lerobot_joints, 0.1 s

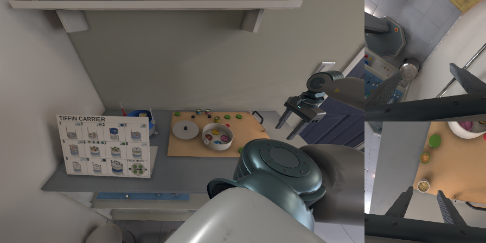R joints 84 140 -84 114 -85 90 -80, 52 -717 1023, 0 0 -100, 80 -59 0, 64. L joints 61 127 -39 129 120 -99 12, 196 554 1194, 0 0 -100, 0 100 0, 128. Torso joints 729. Base. Head -45 41. Camera 109 -59 1463, 54 -53 -66, -70 -71 0
{"right_j1.pos": 84.2, "right_j2.pos": 140.0, "right_j3.pos": -84.3, "right_j4.pos": 113.7, "right_j5.pos": -85.1, "right_j6.pos": 90.1, "right_j7.pos": -79.6, "right_grip.pos": 50, "left_j1.pos": 61.5, "left_j2.pos": 127.2, "left_j3.pos": -39.5, "left_j4.pos": 128.8, "left_j5.pos": 120.4, "left_j6.pos": -99.2, "left_j7.pos": 11.7, "left_grip.pos": 100, "t1.pos": 729.4, "forward.pos": 0.0, "left.pos": 0.0, "turn_left.pos": 0.0, "pan.pos": -44.6, "tilt.pos": 41.4}

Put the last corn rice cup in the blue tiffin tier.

{"right_j1.pos": 87.6, "right_j2.pos": 140.5, "right_j3.pos": -92.8, "right_j4.pos": 111.5, "right_j5.pos": -89.8, "right_j6.pos": 85.3, "right_j7.pos": -77.1, "right_grip.pos": 50, "left_j1.pos": 61.4, "left_j2.pos": 127.2, "left_j3.pos": -39.3, "left_j4.pos": 128.7, "left_j5.pos": 120.5, "left_j6.pos": -99.3, "left_j7.pos": 11.8, "left_grip.pos": 100, "t1.pos": 728.5, "forward.pos": -0.1, "left.pos": -0.2, "turn_left.pos": 0.0, "pan.pos": -44.5, "tilt.pos": 41.4}
